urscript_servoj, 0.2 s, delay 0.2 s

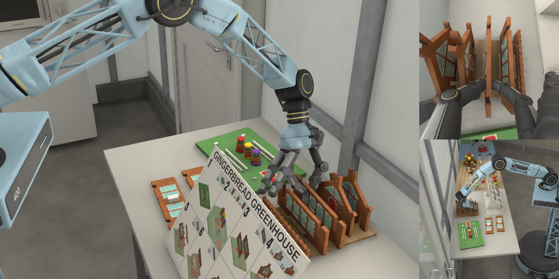R joints -22 63 3 72 142 -58 29, 839 200 92, 10 -48 -87, -95 -31 6, 4, tips 0 -16 175, 30 117 164, 0 11 177, -30 119 162. Torso joints 619. Camera 550 -838 879, 2 86 -52, 100 -4 -2
servoj([-0.3814, 1.0952, 0.0597, 1.2599, 2.4794, -1.0132, 0.5081])
rq_move(249)
set_thumb([0.000, -0.016, 0.175])
set_index([0.030, 0.117, 0.164])
set_middle([0.000, 0.011, 0.177])
set_ring([-0.030, 0.119, 0.162])
set_torso([0.619])

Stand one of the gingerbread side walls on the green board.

servoj([-0.3985, 1.0135, 0.0562, 1.2933, 2.5025, -1.0563, 0.4843])
rq_move(255)
set_thumb([0.000, 0.000, 0.168])
set_index([0.030, 0.105, 0.172])
set_middle([0.000, -0.015, 0.164])
set_ring([-0.030, 0.106, 0.170])
set_torso([0.620])
